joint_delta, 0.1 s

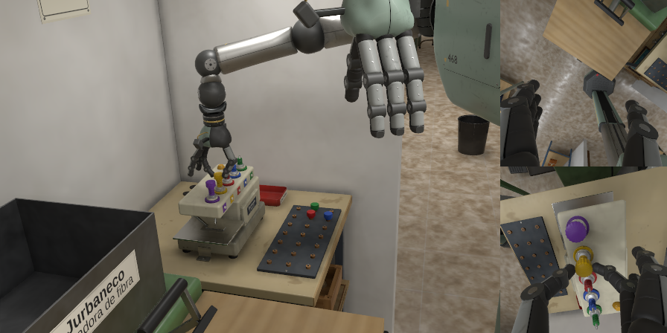R joints 72 51 -80 56 -79 -7 128, 590 -485 235, 2 -1 -100, 83 -56 2, 24, tips 0 -21 145, 23 79 144, 0 20 147, -23 79 145. L joints -17 140 38 113 -78 47 -128, 442 301 624, 0 0 -100, 0 -100 0, 126, tips 0 76 145, 23 -74 147, 0 -74 147, -23 -74 147. Torso joints 923. Base. Camera 678 895 803, -12 -92 -37, -99 16 -7

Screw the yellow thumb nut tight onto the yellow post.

R500501501501499500502505t500495500i500505497m500504499r500505497 B500500500
